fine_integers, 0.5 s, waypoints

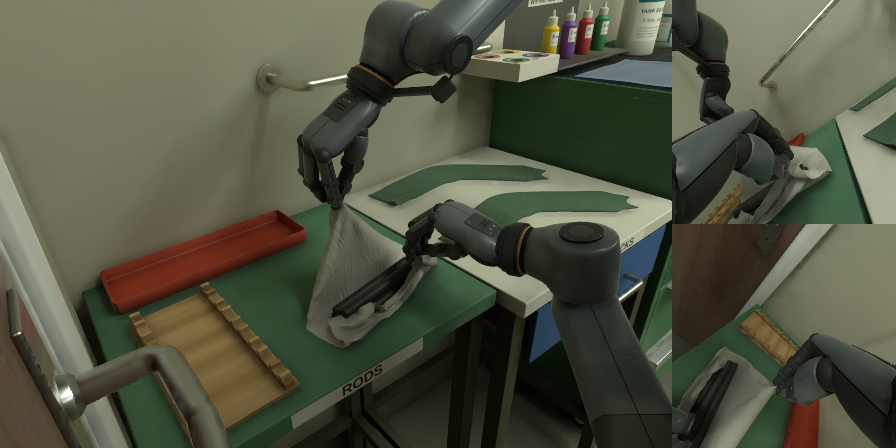R 549 100 156, 15 -3 -99, 16 99 0, 0, tips 15 43 123, 24 50 125, 6 48 125, -13 48 121. L 472 1 57, 68 7 -73, -73 -6 -68, 0, tips 16 -49 119, 24 -54 124, 6 -52 122, -13 -50 121. Camera 125 480 425, 66 -58 -48, -69 -72 -7
54921,10048,15627,2443,29748,-221,0,1487,4282,12331,2376,5046,12494,560,4793,12504,-1261,4760,12118,47156,123,5690,-18462,16876,-6584,0,1575,-4866,11932,2411,-5381,12391,560,-5226,12243,-1286,-5039,12138

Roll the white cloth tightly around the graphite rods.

54927,10049,15629,2448,29749,-218,0,2251,7741,10408,2182,2719,11317,560,3708,11897,-1314,4748,12120,49638,-351,5998,-19374,17708,-5577,0,2114,-7050,10658,2264,-3560,11527,560,-4644,11945,-1298,-5077,12139
